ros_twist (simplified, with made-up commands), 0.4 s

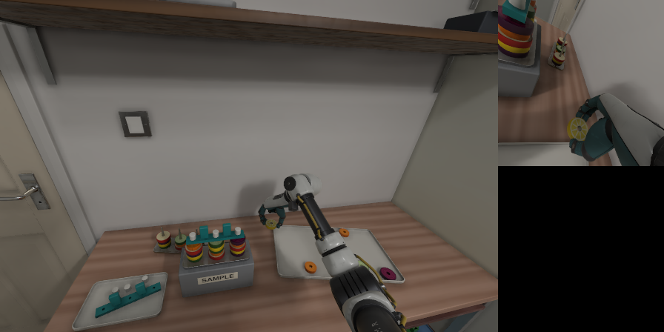R 556 -446 89, -1 0 -100, 84 54 0, 38, tips 15 20 124, 24 72 125, 7 73 125, -10 42 56, -22 41 51. Base. Camera 111 -54 622, 76 -48 -44, -52 -86 4

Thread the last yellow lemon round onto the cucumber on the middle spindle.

twist: {linear: {x: 0.110, y: 0.176, z: 0.064}, angular: {x: -0.01, y: 0.00, z: -0.68}}
gripper: {position: 0.023}
thumb: {thumb_x: 0.000, thumb_y: 0.000, thumb_z: 0.000}
index: {index_x: 0.000, index_y: 0.000, index_z: 0.000}
middle: {middle_x: 0.000, middle_y: 0.000, middle_z: 0.000}
ring: {ring_x: 0.000, ring_y: 0.000, ring_z: 0.000}
little: {little_x: 0.000, little_y: 0.000, little_z: 0.000}
cmd_vel: {linear: {x: 0.000, y: 0.000}, angular: {z: 0.000}}
